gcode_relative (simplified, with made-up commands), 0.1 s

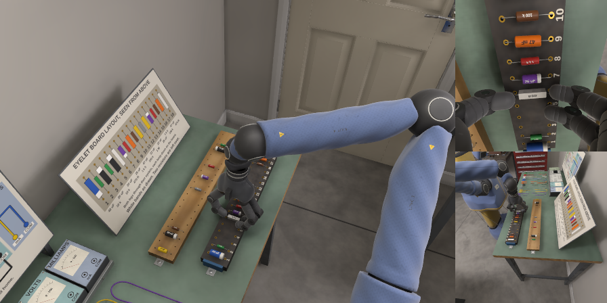R 506 -467 881, -2 21 -98, -99 9 4, 42, tips 0 -33 159, 15 33 160, -15 29 159. Base. Camera 232 147 1945, 28 -60 -75, -91 -42 0

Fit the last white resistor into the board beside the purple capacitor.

G91 G1 X0.0 Y0.0 Z0.0 A0.0 B0.0 C0.0 S38.0
M100 (index) 0.0 0.9 0.0
